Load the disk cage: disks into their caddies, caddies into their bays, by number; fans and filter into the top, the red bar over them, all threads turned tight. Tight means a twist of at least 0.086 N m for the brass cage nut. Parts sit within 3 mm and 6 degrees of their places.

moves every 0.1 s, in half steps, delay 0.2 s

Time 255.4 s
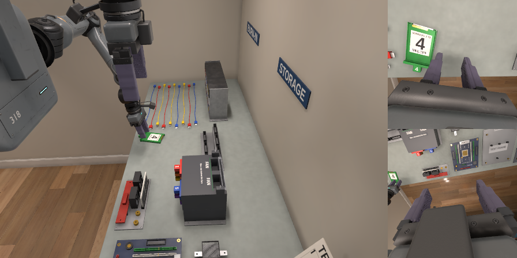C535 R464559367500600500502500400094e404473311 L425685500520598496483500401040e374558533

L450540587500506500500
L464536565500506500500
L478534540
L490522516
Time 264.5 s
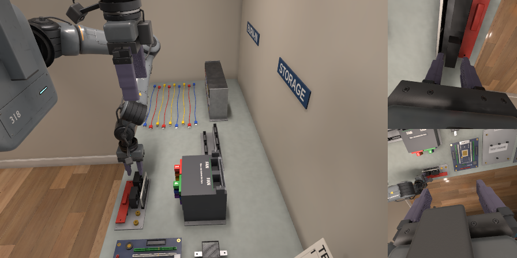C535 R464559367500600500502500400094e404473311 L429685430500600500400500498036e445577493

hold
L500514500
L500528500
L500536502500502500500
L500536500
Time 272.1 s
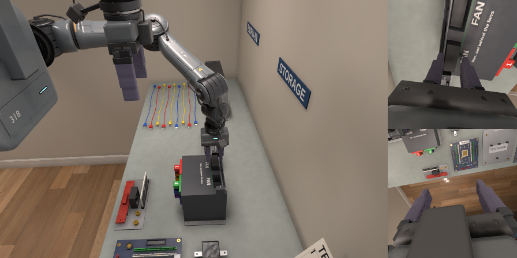C535 R464559367500600500502500400094e404473311 L507661423500600500400500498035e460555468

L389502481
L380504479
L376514478
L378524479
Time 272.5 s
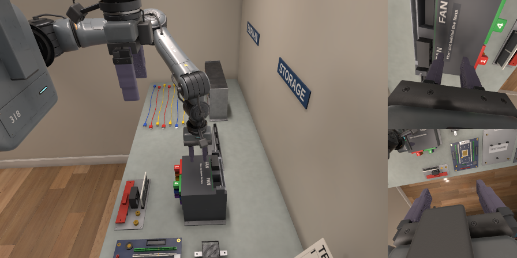C535 R464559367500600500502500400094e404473311 L487659419500600500400500498035e457555477

L380534479
L383544480
L388552479
L392558480
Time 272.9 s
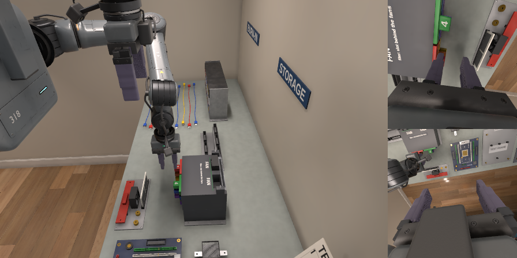C535 R464559367500600500502500400094e404473311 L460665415500600500400500498035e456562478

L398558481e502556467
L407556484e500554465
L435548488
L463540493
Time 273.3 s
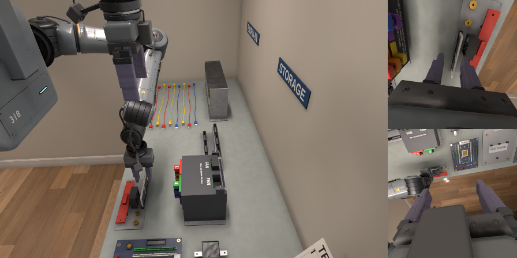C535 R464559367500600500502500400094e404473312 L437678411500600500400500498035e456574471

L484526498
L496512501
L502502500
hold
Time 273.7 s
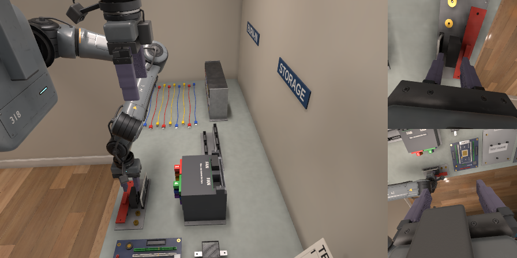C535 R464559367500600500502500400094e404473312 L429685410500600500400500498035e455580469

hold
L500514500
L500528500
L498536500
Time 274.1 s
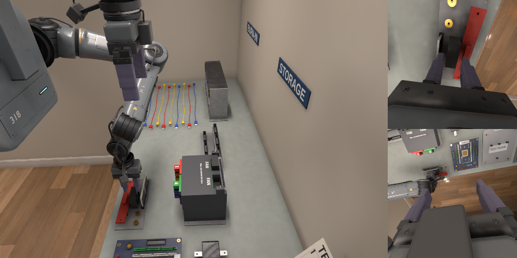C535 R464559367500600500502500400094e404473312 L430686410500600500400500498035e455580469

L500536500
L500524500
L500510500500498500481
hold
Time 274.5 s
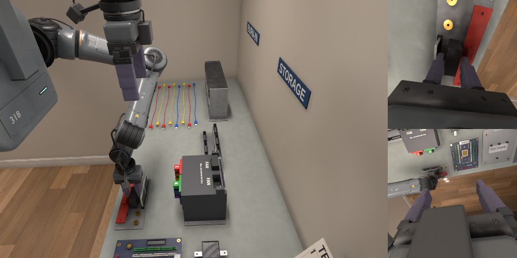C535 R464559367500600500502500400094e404473312 L429693410500600500400500498035e454585468

hold
hold
hold
hold
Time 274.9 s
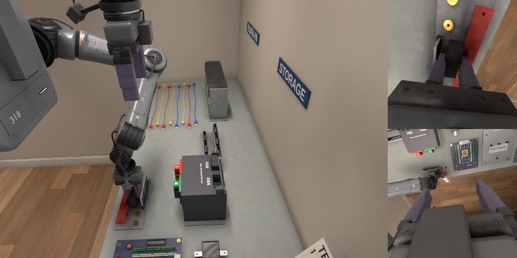C535 R464559367500600500502500400094e404473312 L429694410500600500400500497024e454585468

L500496500
L500482500
L500462500
L504438499
L509420498
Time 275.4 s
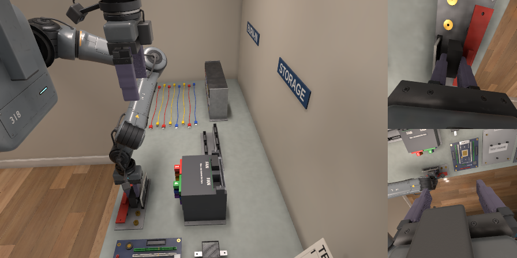C535 R464559367500600500502500400094e404473312 L429691409500600500400500497024e454582469

L517398496
L526382494500500500500
L543382494e513404505
L560392492e512382501
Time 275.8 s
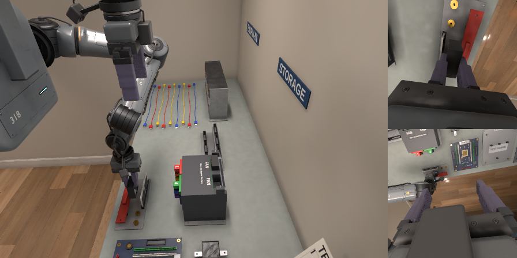C535 R464559367500600500502500400094e404473312 L432671409500600500400500497024e458568471

L585416490e502400500
L610444488e497438505
L624470489
L630488490
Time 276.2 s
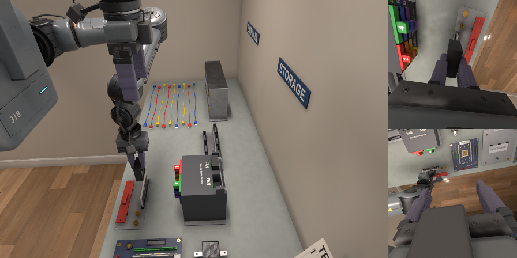C535 R464559367500600500502500400094e404473311 L448650407500600500400500497024e459548472

L632498491
L632500491
L632500491500502498500
L630502490
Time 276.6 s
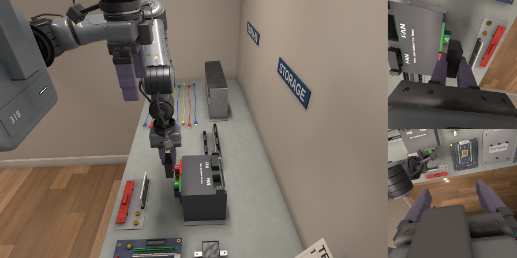C535 R464559367500600500502500400094e404473312 L476648405499600500400499497024e460547467

L617506491
L598510493
L563526497
L531536499
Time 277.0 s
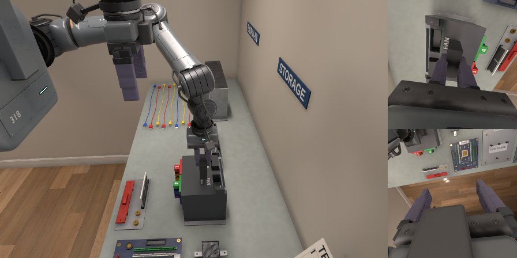C535 R464559367500600500502500400094e404473312 L503648402499600500400499498024e462549454

L510530500
L504514499
hold
hold
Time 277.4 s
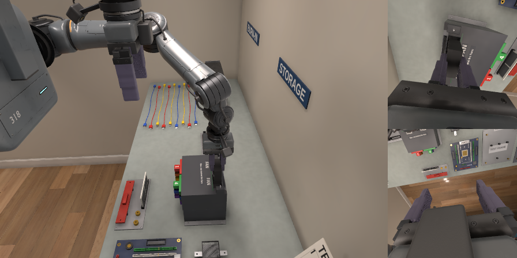C535 R464559367500600500502500400094e404473312 L510654402500600500400500498024e462553449

hold
hold
L498510500
L498520500
L498524500
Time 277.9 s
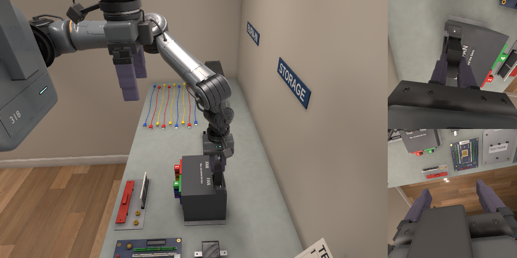C535 R464559367500600500502500400094e404473312 L510654402500600500400500498024e462554449

L500524500
L502532500
L500542500
L500536500
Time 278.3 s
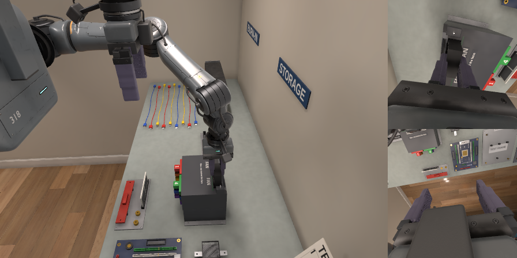C535 R464559367500600500502500400094e404473312 L509660402500600500400500498024e462558448

L500524500
L498520501
L498522501
L495524503
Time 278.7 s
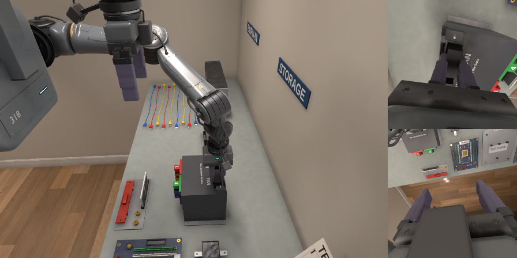C535 R464559367500600500502500400094e404473312 L509667402500600500400500498024e462562446

L495528503
L493530502
L493532504
hold
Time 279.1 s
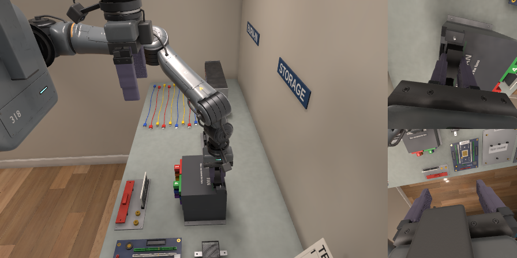C535 R464559367500600500502500400094e405473312 L509667402500600500400500498024e462562446

L493530502
L495518503
L498504501
L500502502
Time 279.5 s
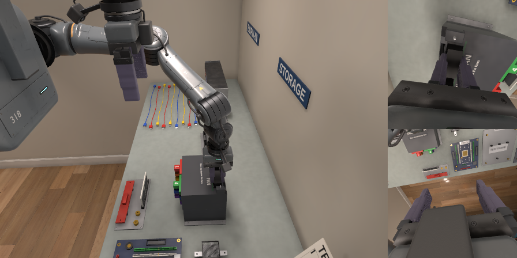C535 R464560367500600500502500400094e404473311 L509667402500600500400500498024e462562446

L500500502
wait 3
L500500502500500500511
hold
hold
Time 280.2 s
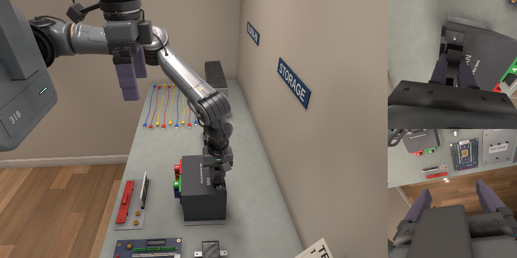C535 R464559367500600500502500400094e404473312 L509667402500600500400500498024e462562446

hold
L500498498
L500484498
L498470500500500500483
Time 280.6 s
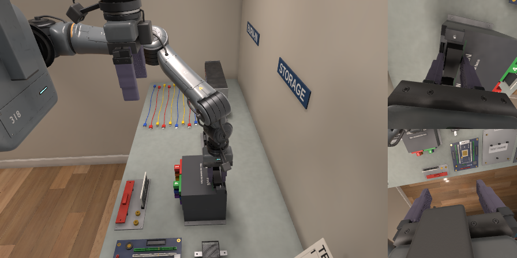C535 R464559367500600500502500400094e404473312 L509667402500600500400500498035e462562446

L491464502
L475468502
L446480503
L416494506
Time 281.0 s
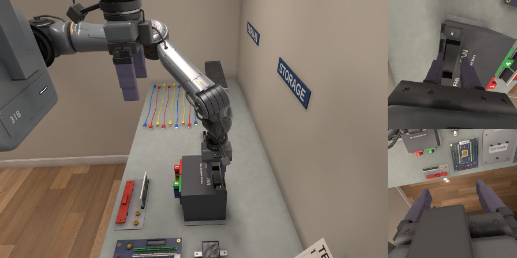C535 R464559367500600500502500400094e404473311 L507660402500600500400500498022e462557450

L393500507
L384502511
L380506512
L379516516
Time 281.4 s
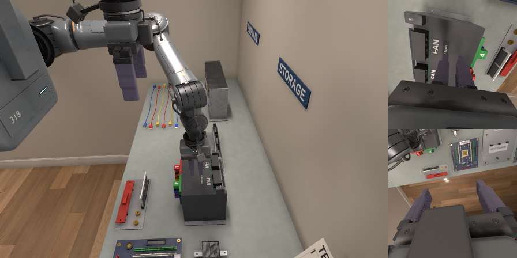C535 R464559367500600500502500400094e404473311 L485659404501600500400501497018e461555464

L384528521
L388540528
L396554537
L406564541
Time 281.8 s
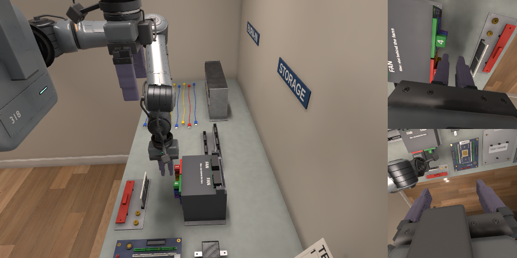C535 R464559367500600500502500400094e404473311 L460665409500600500400500497018e458560473

L418566540
L429564536
L450556527
L470544515
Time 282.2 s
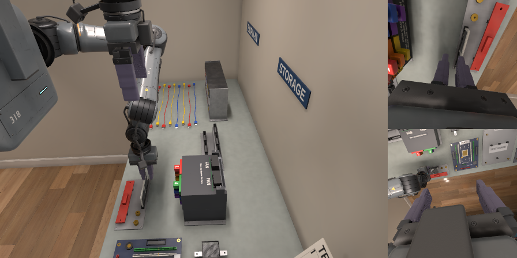C535 R464559367500600500502500400094e404473311 L442679418500600500400500498018e455571479

L488526505
L498510501
hold
hold
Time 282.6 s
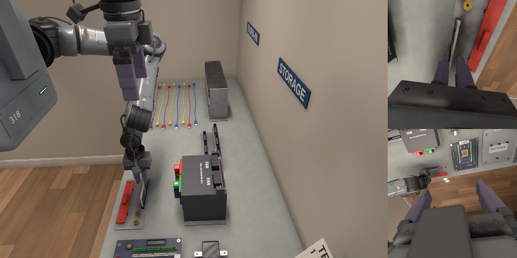C535 R464559367500600500502500400094e404473312 L437685420500600500400500498018e453575480

L500500500
hold
L500502500
L500514500
L500526500
L500534500e498518493
L500534500e500514492
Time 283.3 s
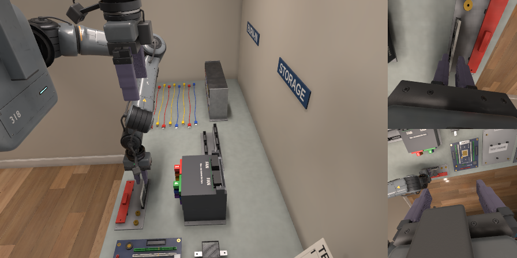C535 R464559367500600500502500400094e404473312 L437687420500600500400500498018e453577480

L500522500
L502508500500500500482
hold
hold
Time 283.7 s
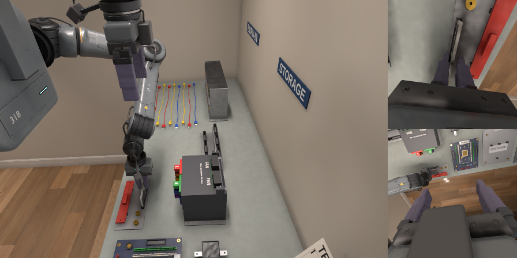C535 R464559367500600500502500400094e404473312 L438693420500600500400500498018e452579478

hold
hold
hold
L500498500
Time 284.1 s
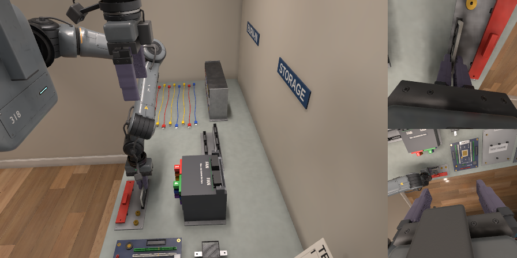C535 R464559367500600500502500400094e404473312 L438693420500600500400500498003e452579478

L500482500
L506462499
L528438496
L549420493
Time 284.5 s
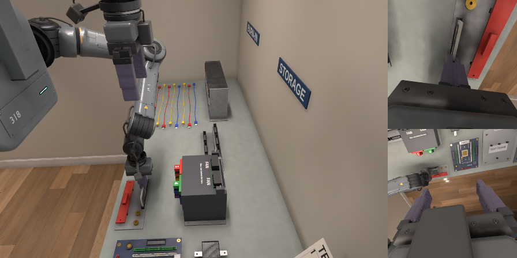C535 R464559367500600500502500400094e404473312 L438690420500600500400500498003e453577479

L566406491500500500500
L575400489
L587404490
L595412490
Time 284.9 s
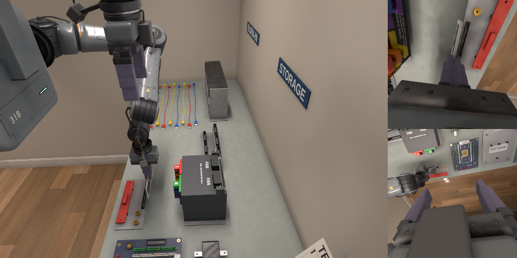C535 R464559367500600500502500400094e404473311 L449672418500600500400500498003e455562481

L606426489
L614440489e510452476
L622456490
L628468492
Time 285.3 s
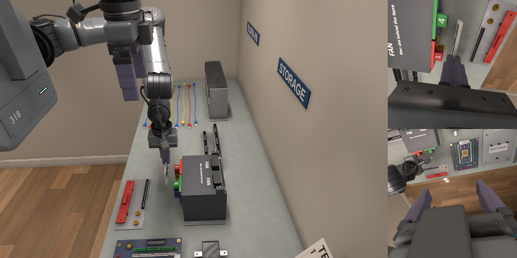C535 R464559367500600500502500400094e405473312 L471654416500600500400500498003e457550478

L625478493
L623482493
L606490495
L583502496
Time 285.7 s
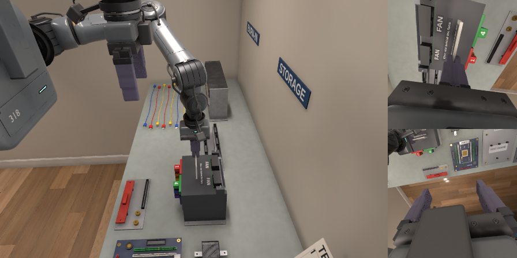C535 R464559367500600500502500400094e405473311 L498647414499600500400499498003e460547466

L552522498
L527534498
L510528500
L502514500
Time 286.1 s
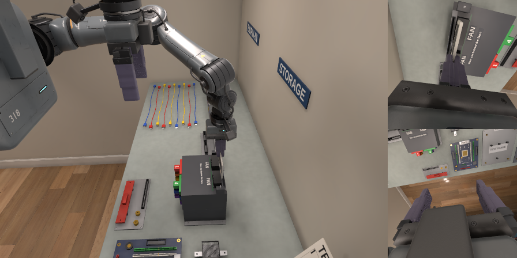C535 R464559367500600500502500400094e405473311 L514649413499600500400499498003e462551455

hold
hold
hold
L500512500
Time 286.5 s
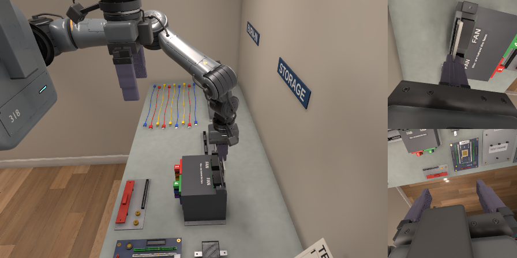C535 R464559367500600500502500400094e405473311 L515652413500600500400500498003e462552455

L500524500
L500526500
L500520500
L500516500
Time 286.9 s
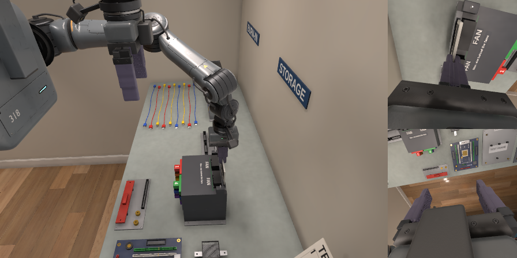C535 R464559367500600500502500400094e405473311 L515656413500600500400500498003e462555454

L500514500
L500516500
L500518500
L498520500
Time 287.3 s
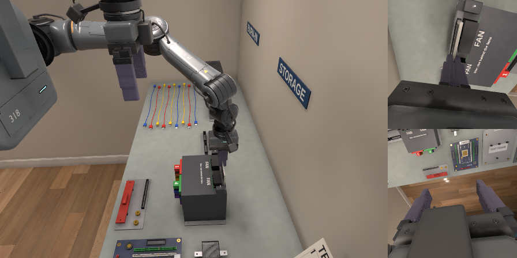C535 R464559367500600500502500400094e405473311 L515659413500600500400500498003e462557453

L498522500
L498518500
hold
hold
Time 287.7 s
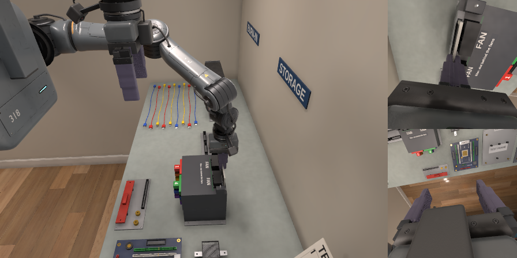C535 R464559367500600500502500400094e405473311 L515662412500600500400500498003e462559452

hold
hold
L498506500500500500510
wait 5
L500496500
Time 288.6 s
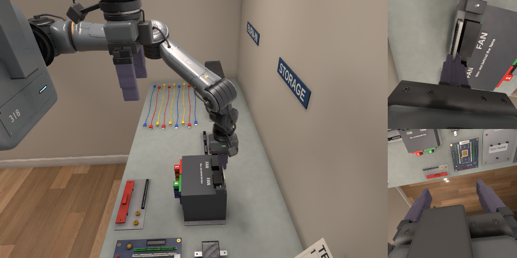C535 R464559367500600500502500400094e405473311 L515663413500600500400500498013e462559452

L500482500
L502470500
L512472501
L518486502
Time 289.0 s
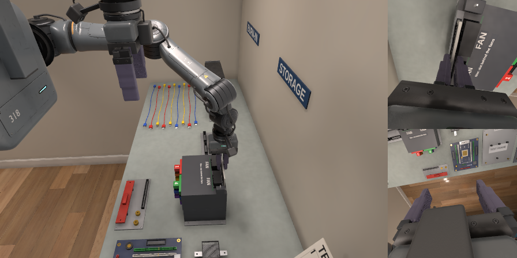C535 R464559367500600500502500400094e405473311 L515660412500600500400500498013e462557453

L512506501
L504520499
L502528500
L500530500
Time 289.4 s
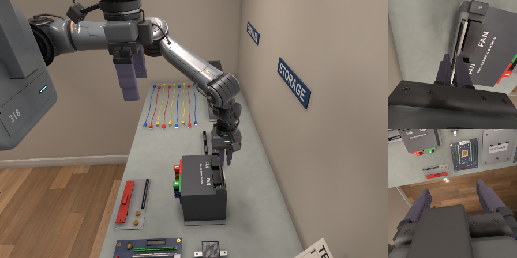C535 R464559367500600500502500400094e405473311 L517659413500600500400500498013e462558450

L498534501
L500532502
L500522500
hold
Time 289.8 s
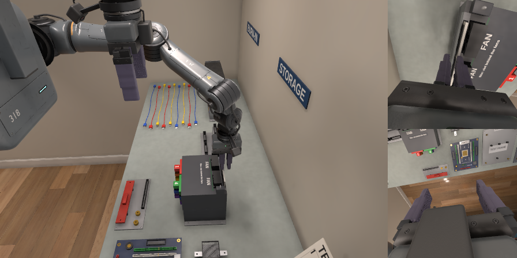C535 R464559367500600500502500400094e405473311 L517663413499600500400499498013e462561448

hold
L500500502
L498482501500500498540
L494466501500498498540
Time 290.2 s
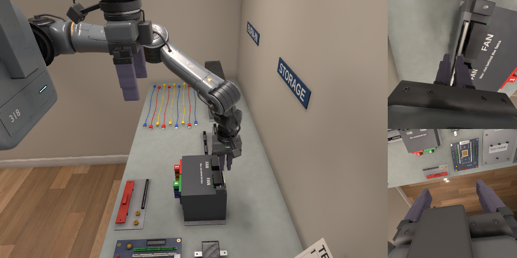C535 R464560367500600500502500400094e405473311 L517663413499600500400499498013e462561448

L486462499500494498540
L455482499500484500540
L427500497500476500540
L398512498500468500540
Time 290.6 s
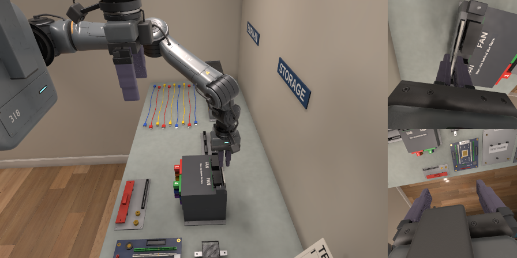C535 R464559367500600500502500400094e405473311 L515657412500600500400500494017e462556455

L382514496500462500528
L375516496500460500500
L373516496500458502500e486518548
L371520496500456502500e486522540
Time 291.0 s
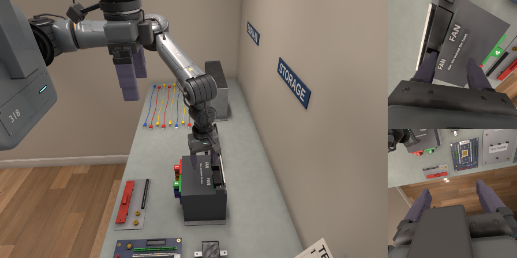C535 R464559367500600500502500400094e405473311 L492660412501600500405501469066e459558471

L373524496500454500500e487534530
L378532495500450502500e488544516
L382542496500444502500e490550508
L384552496500438500500e490558500
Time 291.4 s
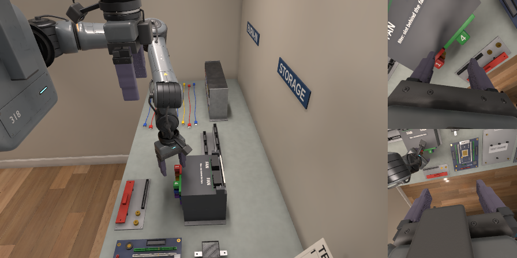C535 R464559367500600500502500400094e405473311 L464664411501600500421501439066e456565477

L388560495500434500500
L396566495500434502500
L402568497500434502500
L416560498500442500500
